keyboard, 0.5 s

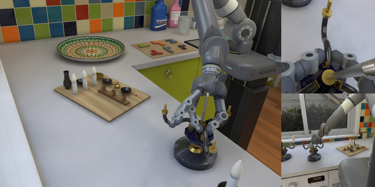R 226 464 610, -15 67 -73, -98 -17 5, 7, tips 0 -16 176, 30 94 176, 0 14 178, -30 94 177. Camera 609, 3 50 86, 100 -5 0

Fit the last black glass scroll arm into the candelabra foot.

> f6 x7 thumb 0 -5 2 middle 0 6 5
